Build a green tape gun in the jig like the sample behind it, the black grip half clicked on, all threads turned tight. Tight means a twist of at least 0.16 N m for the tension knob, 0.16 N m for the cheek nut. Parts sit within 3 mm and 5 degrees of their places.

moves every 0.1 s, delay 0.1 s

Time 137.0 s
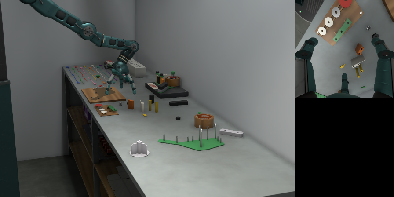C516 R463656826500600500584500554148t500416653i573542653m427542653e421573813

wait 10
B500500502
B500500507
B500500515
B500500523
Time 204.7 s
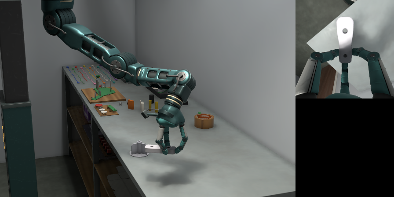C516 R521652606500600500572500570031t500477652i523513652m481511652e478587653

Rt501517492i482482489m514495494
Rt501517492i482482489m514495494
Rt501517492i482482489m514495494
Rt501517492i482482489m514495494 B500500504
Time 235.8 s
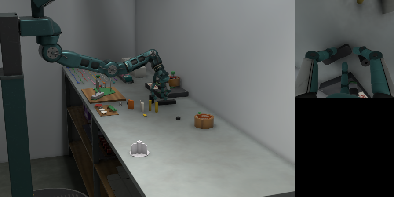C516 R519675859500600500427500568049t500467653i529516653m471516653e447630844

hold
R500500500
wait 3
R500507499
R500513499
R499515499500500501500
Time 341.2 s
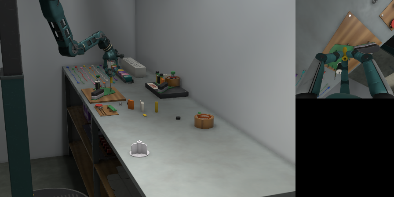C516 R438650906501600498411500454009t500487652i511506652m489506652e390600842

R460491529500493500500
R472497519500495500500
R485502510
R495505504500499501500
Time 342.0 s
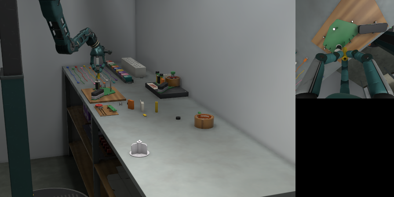C516 R422648918501600497416499445009t500487652i511506652m489506652e386599847

hold
hold
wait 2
R500501500
R500503499501500500500
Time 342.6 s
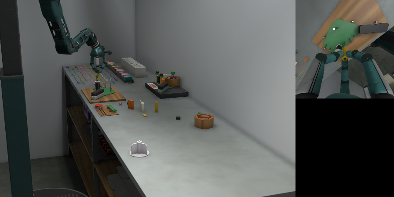C516 R422649918501600498416500445009t500487652i511506652m489506652e386599847

R500504499
R500505499501500500500
R500505500
R500506500
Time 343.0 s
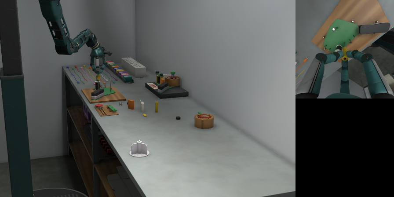C516 R422651917501600499416501445009t500487652i511506652m489506652e386599846

R500511500
R500518500
R500525500
R500529500
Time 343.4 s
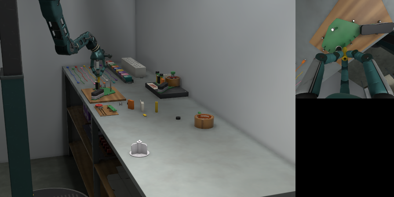C516 R422656917501600499416500445009t500487652i511506652m489506652e386599845

R500528500
R500524500
R500516500
R500509500
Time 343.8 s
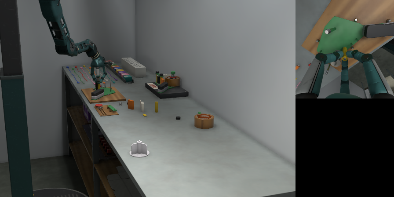C516 R422668917501600499416500445009t500487652i511506652m489506652e386599846

hold
R500501500
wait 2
Rt500507497i491494495m509495496
Rt500502499i497498499m503498499
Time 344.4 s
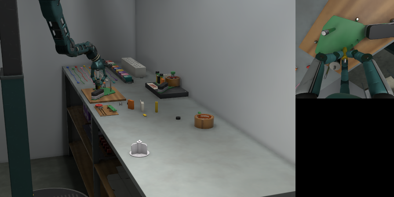C516 R422669917501600499416501445009t500487652i511506652m489506652e386599847

Rt500499500i501500500m499500500
Rt500499500
Rt500498499i501501499m499501499
Rt500498500i502501500m498501500
Rt500495500i504503500m496503500
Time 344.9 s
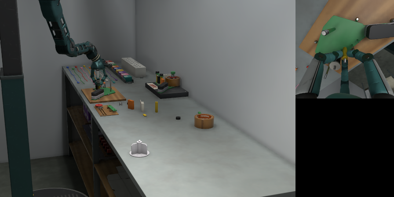C516 R422669917501600499416501445015t500484651i514508652m487508652e386599847

hold
Ri503502500m497502500
hold
Rt500499501
hold
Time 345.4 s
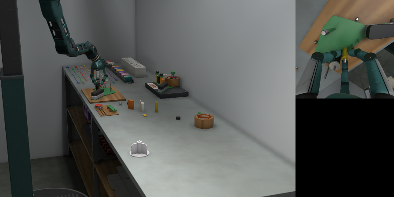C516 R422669917501600499416501445024t500479652i518510652m483510652e386599847

hold
R500491500t500494500i506503500m494503500
R500480499t500493500
R502470496500501500500t500495500m495503501
R506466491500503500500
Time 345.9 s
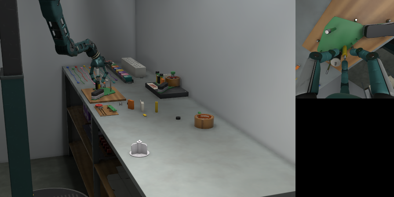C516 R422662917501600500416501446036t500473653i523513652m478513652e386600845

R515472478500507500500
R525482464500511500500
R532494454500514500500
R536502449500516501500
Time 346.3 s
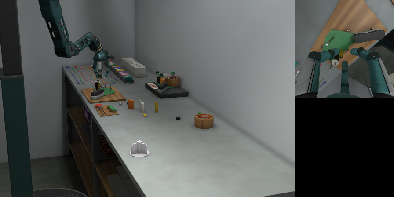C516 R432653904501600500409501458037t500473653i523513652m477513653e387603837

R536507447499516501500
R536509447499516500500
R536510448499517499500
R536510448500517499500
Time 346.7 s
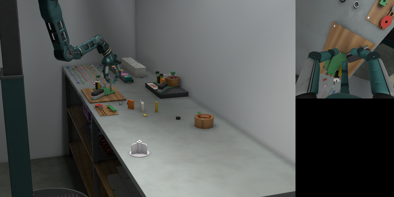C516 R447657882500600500402500481037t500473653i523513652m477513653e389605827

R536510448500516500500
R536510447500516500500
R536509448499516500500
R536509449499516500500
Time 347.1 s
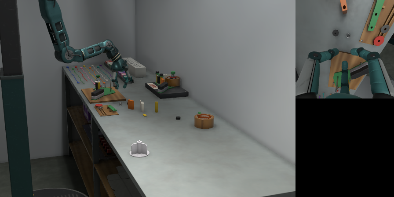C516 R462661860499600500400499505037t500473653i523513652m477513653e392606822

R535509451500515499500
R531509455500514499500
R523509467500511499500
R514509480499507499500
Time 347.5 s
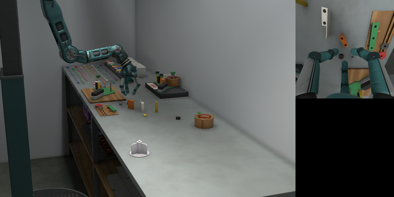C516 R475665842500600501403499524037t500473653i523513652m477513653e398604820

R507508490
R503505497
R500503499500500500500
R500502500
